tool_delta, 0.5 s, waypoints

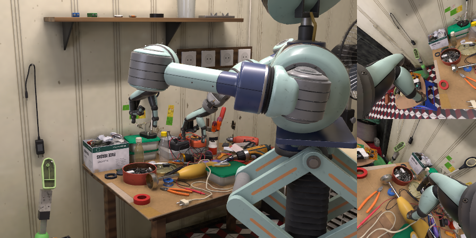R 62 466 1614, -2 100 -3, -87 0 49, 47, tips 15 5 125, 15 89 125, 6 44 74, -10 40 66. L -114 330 1344, 0 100 -1, 82 0 -57, 51, tips 15 -2 124, 15 -92 126, 6 -44 74, -10 -40 66. Camera 651, 0 23 97, 100 0 0

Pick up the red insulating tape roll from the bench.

R565643509499503524500t500500500i500500500m500500500r500501500 L539465644501501531503t500502500i500498500m500500501r500500501
